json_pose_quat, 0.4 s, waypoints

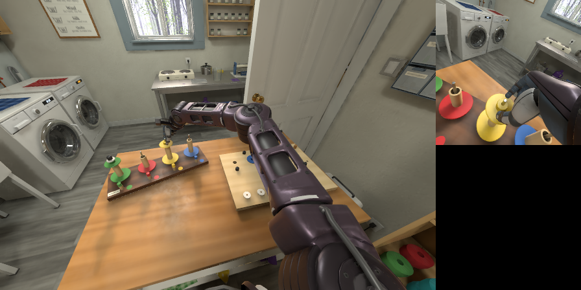R 690 -127 151, 3 35 -94, 100 -7 0, 17, tips 12 19 104, 13 61 105, 6 36 60, -8 33 53, -18 34 48. Base. Head -32 39. Camera 125 -47 550, 65 -41 -64, -53 -85 0
{"arm": {"position": [0.690, -0.127, 0.151], "rotation": [0.119, -0.721, -0.670, -0.130], "gripper": 0.017, "thumb": [0.012, 0.019, 0.104], "index": [0.013, 0.061, 0.105], "middle": [0.006, 0.036, 0.060], "ring": [-0.008, 0.033, 0.053], "little": [-0.018, 0.034, 0.048]}, "base": [0.000, 0.000, 0.000], "head": [-0.562, 0.687]}

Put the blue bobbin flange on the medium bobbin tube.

{"arm": {"position": [0.612, -0.255, 0.138], "rotation": [0.114, -0.738, -0.653, -0.131], "gripper": 0.019, "thumb": [0.012, 0.017, 0.104], "middle": [0.005, 0.037, 0.061], "ring": [-0.008, 0.034, 0.055], "little": [-0.018, 0.033, 0.050]}, "head": [-0.560, 0.687]}
